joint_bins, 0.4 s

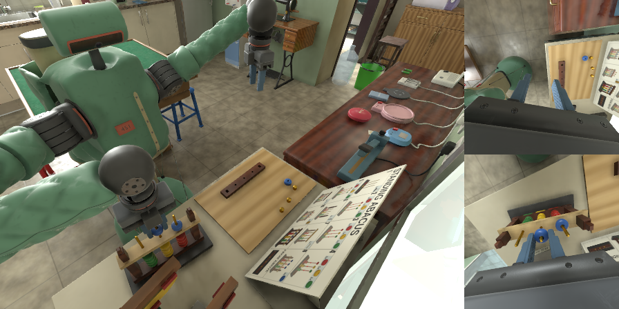R joints 111 60 -92 127 -73 97 -94, 583 -254 181, 0 0 -100, 33 95 0, 26. L joints 141 61 -110 126 124 -97 122, 526 280 312, 0 0 -100, 86 -51 0, 44. Torso joints 450. Camera 877 -355 675, -41 58 -70, 81 58 0

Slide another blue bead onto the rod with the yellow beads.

123 129 124 131 121 122 128 2 128 128 128 128 128 128 128 102 128
